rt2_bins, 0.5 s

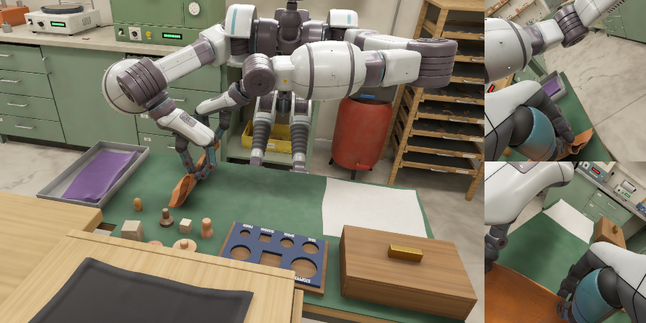R 791 -195 92, 0 -5 -100, 6 100 -5, 0, tips 22 50 151, 30 69 154, 6 70 153. L 636 -185 95, 1 -6 -100, 6 100 -6, 0, tips 11 -57 150, 30 -61 152, 5 -74 157. Camera 1501 22 576, -84 -11 -53, -15 99 3

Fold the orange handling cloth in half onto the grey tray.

0 128 111 154 125 130 128 255 128 128 128 128 128 128 128 128 128 128 110 154 124 127 128 255 128 128 128 129 127 128 128 128 128
